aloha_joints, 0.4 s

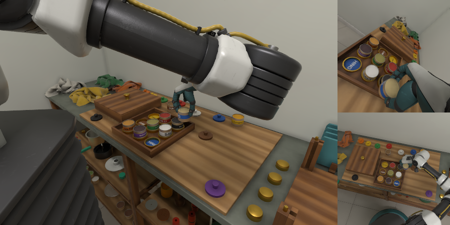R joints -7 67 106 85 -56 -34, 406 -420 121, 0 -1 -100, 75 67 -1, 43, tips 15 16 124, 24 74 125, 6 73 125, -10 43 56, -22 42 51. Torso joints 400. Base. Camera -259 -351 456, 89 -1 -45, -3 -100 -3
[-0.127, 1.170, 1.843, 1.475, -0.985, -0.586, 0.45, 0.015, 0.016, 0.124, 0.024, 0.074, 0.125, 0.006, 0.073, 0.125, -0.010, 0.043, 0.056, -0.022, 0.042, 0.051, 0.400, 0.000, 0.000, 0.000]

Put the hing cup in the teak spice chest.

[-0.352, 1.175, 2.131, 0.990, -0.823, 0.087, 0.29, 0.017, 0.036, 0.121, 0.023, 0.064, 0.123, 0.006, 0.063, 0.122, -0.011, 0.042, 0.056, -0.021, 0.041, 0.051, 0.400, 0.000, 0.000, 0.000]
